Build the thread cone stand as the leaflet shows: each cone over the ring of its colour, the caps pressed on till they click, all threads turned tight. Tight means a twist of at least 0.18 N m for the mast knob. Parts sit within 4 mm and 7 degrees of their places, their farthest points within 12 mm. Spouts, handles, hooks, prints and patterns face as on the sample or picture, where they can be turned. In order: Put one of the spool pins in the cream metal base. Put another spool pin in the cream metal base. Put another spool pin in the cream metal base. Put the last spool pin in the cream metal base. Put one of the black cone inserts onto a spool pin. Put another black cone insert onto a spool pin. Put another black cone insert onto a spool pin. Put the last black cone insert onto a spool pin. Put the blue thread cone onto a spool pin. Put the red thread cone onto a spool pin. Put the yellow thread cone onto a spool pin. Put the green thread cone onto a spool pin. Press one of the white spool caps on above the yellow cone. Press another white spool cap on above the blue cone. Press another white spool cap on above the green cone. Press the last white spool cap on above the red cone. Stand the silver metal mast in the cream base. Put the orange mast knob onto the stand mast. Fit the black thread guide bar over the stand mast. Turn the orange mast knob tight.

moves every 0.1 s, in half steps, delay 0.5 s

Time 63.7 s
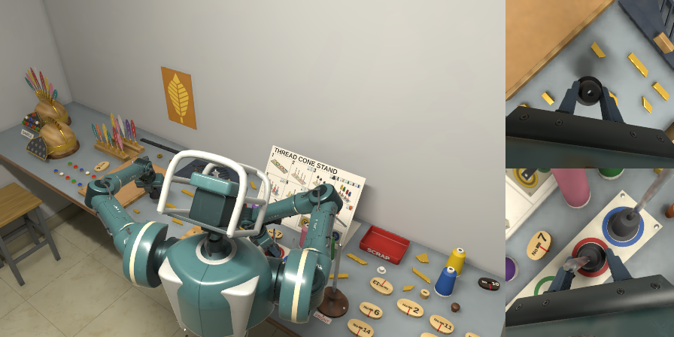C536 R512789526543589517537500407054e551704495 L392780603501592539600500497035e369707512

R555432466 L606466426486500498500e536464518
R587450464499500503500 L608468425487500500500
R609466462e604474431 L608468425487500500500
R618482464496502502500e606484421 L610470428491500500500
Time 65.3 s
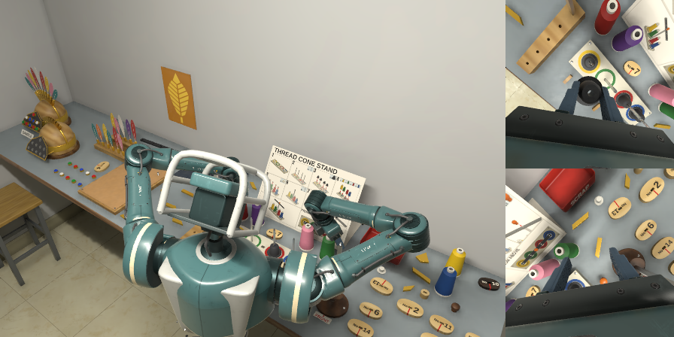C536 R571758503538592515537500407068e603697437 L483756542500598518600501497035e414683523

R622514476499500503500
R622514476498500501500
R622514476498500501500
R622514476
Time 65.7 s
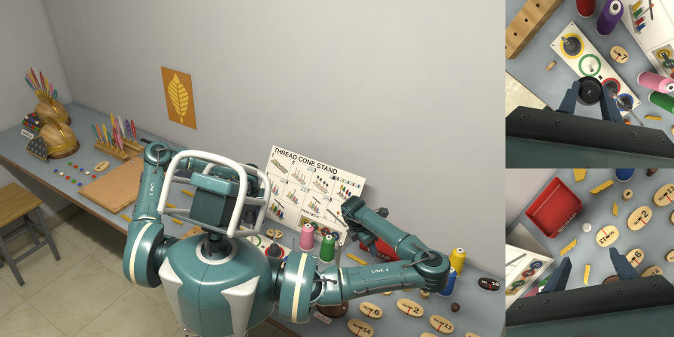C536 R598761497536592515537500407068e606708417 L493757536500598518600500497035e421683524

R622514476498500501500
R616512477499500503500
R608510480 L500500500
R587508486
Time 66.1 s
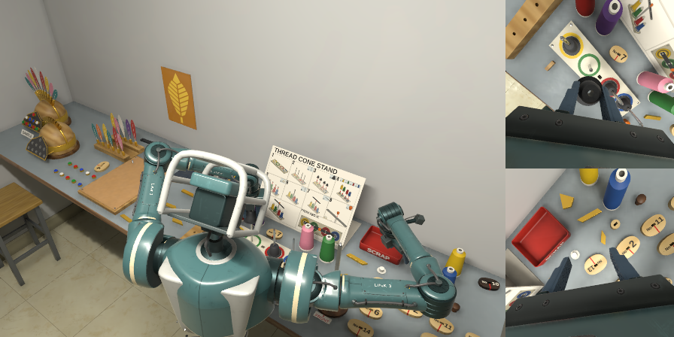C536 R624764492534593514537500407068e606714408 L493757536500598518600500497035e421683524

R561506492
R530502498
hold
R499498503
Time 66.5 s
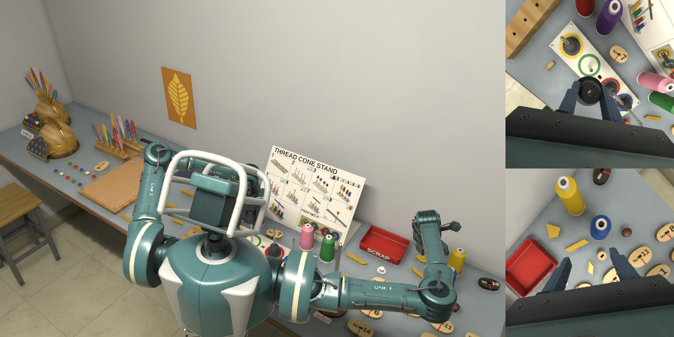C536 R650767487532594513537500407068e606714409 L493757536500598518600500497035e421683524

hold
hold
hold
R501500502
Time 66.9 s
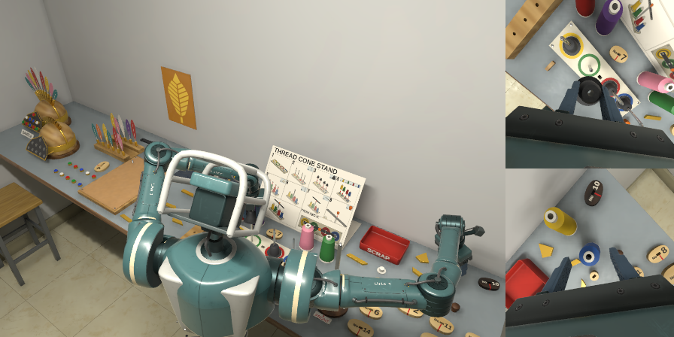C536 R661768485532594513537500407068e606713412 L493757536500598518600500497035e421683524

hold
hold
hold
L500508522
L500514545502500499500
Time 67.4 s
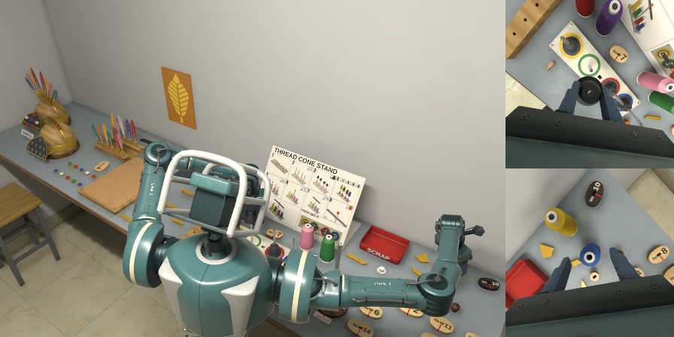C536 R661768485532594513537500407068e606713412 L493757536500598518600500497035e421683524

L500520545
L501520533501500497500
L502518517
L499514507502500499500
L501514502
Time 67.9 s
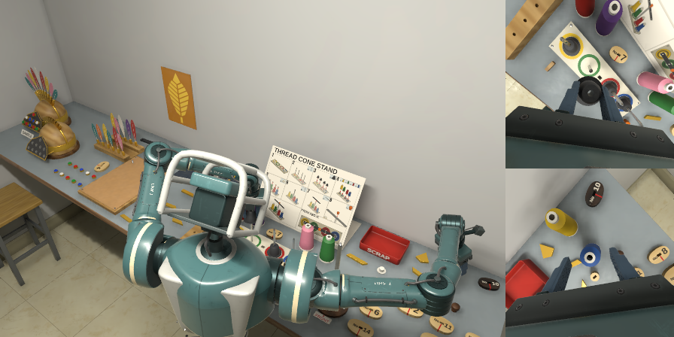C536 R661768485532594513537500407068e606713412 L493758539500598518600500497035e421685524

L500514500503500501500
L499510498515500499500
L500506496530500498500
L499504494538500499500
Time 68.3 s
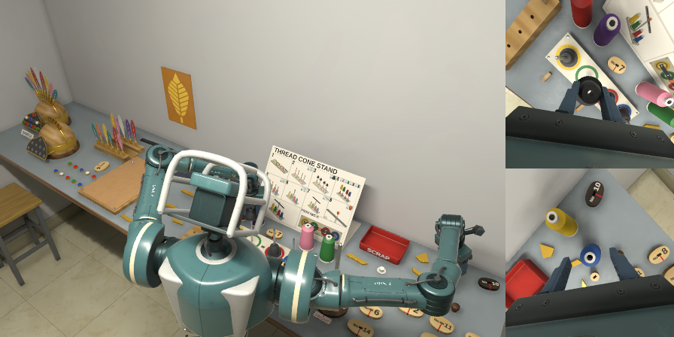C536 R661768486532594513537500407068e606713412 L493762545501598519600499497035e421688526

L502504495535500498500
L501504497521500498500e517480489
hold
hold
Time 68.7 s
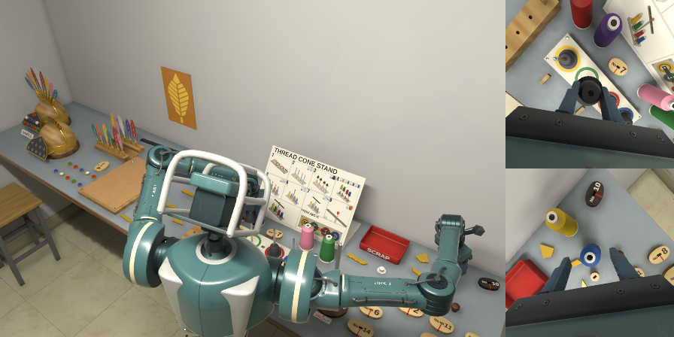C536 R661768486532594513537500407068e606713412 L493765545502596526600499497035e422686525

hold
R502518504 L500526500
R501540506 L500554500
R500554504 L500580500
